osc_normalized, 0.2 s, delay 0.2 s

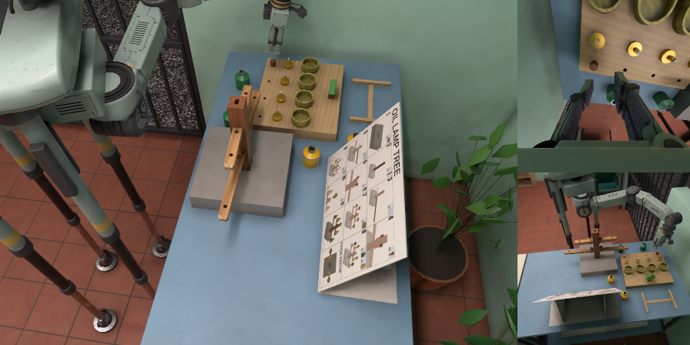R 680 360 147, -15 2 -99, -17 -99 1, 34. Base. Camera 454 -759 1033, 8 57 -82, 98 -18 -4

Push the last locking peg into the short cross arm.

[0.011, 0.019, -0.083, 0.012, -0.003, -0.047, 0.43, 0.000, 0.000, 0.000]
